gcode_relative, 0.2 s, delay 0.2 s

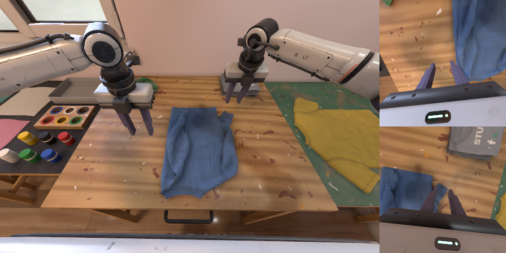R 607 -176 929, 20 0 -98, 1 -100 0, 37. L 422 164 946, -1 0 -100, 1 -100 0, 48. Base. Camera 146 1 1307, 63 1 -77, 1 -100 0

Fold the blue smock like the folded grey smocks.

T1 G91 G1 X1.5 Y4.5 Z-2.0 A0.0 B-0.5 C0.0 S34.2
T2 G91 G1 X-6.3 Y-18.7 Z-1.3
